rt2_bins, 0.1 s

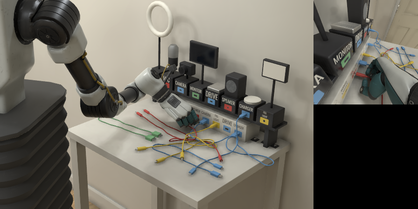R 514 -437 12, 40 -26 -88, -53 -85 0, 7, tips 17 31 107, 18 63 108, 6 43 74, -10 40 66, -21 39 59. Base. Camera -1090 -732 809, 88 23 -41, 26 -97 1

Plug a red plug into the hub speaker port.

0 128 128 128 128 128 128 246 129 129 128 129 127 128 128 128 128 128 128 128 128 128 128 128 128 128
